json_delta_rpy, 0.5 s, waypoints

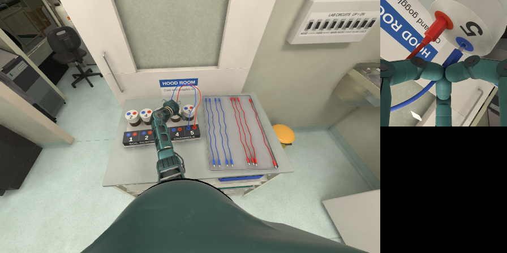R 747 18 998, 82 -1 -58, -17 95 -25, 4, tips 0 -9 138, 10 6 134, -8 5 138. Base. Head -8 54. Camera 102 -10 1650, 58 -8 -81, -14 -99 0

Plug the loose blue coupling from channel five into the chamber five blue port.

{"arm": {"position": {"x": -0.1, "y": -0.8, "z": -13.1}, "rotation": {"roll": -0.2, "pitch": 1.8, "yaw": -0.3}, "grip": 0.00, "thumb": {"thumb_x": 0.0, "thumb_y": 8.0, "thumb_z": -6.0}, "index": {"index_x": -2.0, "index_y": -1.0, "index_z": -2.0}, "middle": {"middle_x": 9.9, "middle_y": -5.9, "middle_z": -8.0}}}
